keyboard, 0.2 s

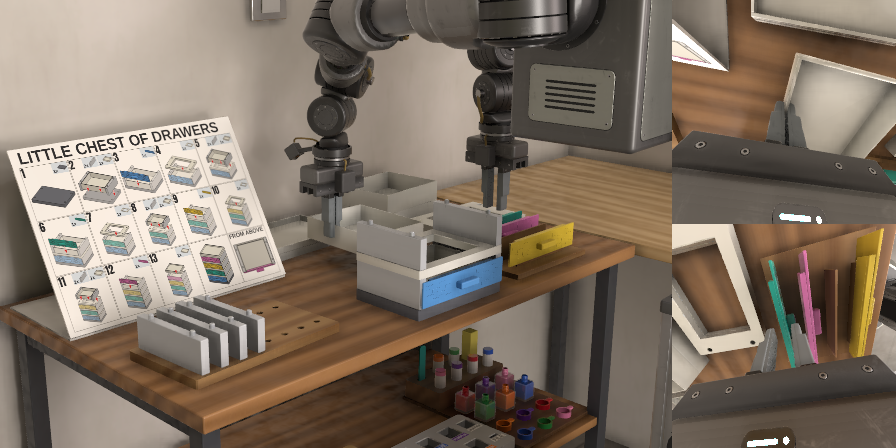R 296 491 1849, 0 100 0, 70 0 -72, 21. L -10 510 1736, -1 100 0, 75 1 67, 2. Camera 1361, 0 28 96, 100 0 0

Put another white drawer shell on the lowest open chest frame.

L> a5 r41 s18 e4 x2
